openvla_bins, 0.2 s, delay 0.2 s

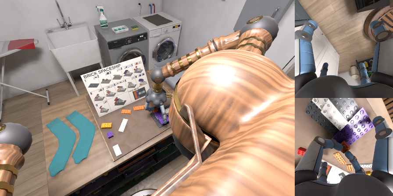R 52 70 918, -1 66 75, -87 36 -33, 17, tips 0 -18 163, 116 0 177, 0 19 164, -117 0 177. L -706 478 379, 0 66 75, 65 -57 51, 195, tips 0 110 179, 110 0 179, 0 -110 179, -110 0 179. Base. Head -50 48. Camera 1668, 0 -66 -75

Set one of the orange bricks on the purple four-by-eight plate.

128 128 128 128 128 128 30 128 126 128 131 128 127 128 131 128 125 128 127 128 128 128 128 128 128 255 128 128 128 128 128 128 128 128 128 128 128 128 128 128 128 128 128
